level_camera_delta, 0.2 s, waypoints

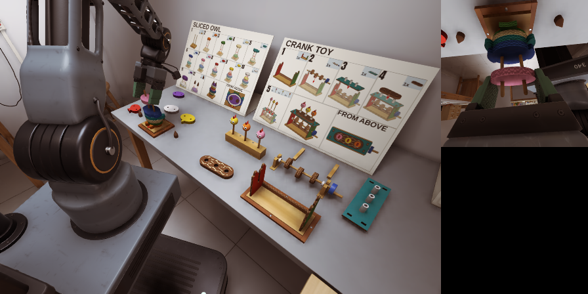R -258 349 646, -29 87 -38, 80 1 -60, 69. Base. Camera 1227, -1 67 75, 100 2 0

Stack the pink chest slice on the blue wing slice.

R501507501484501511497 B500500500
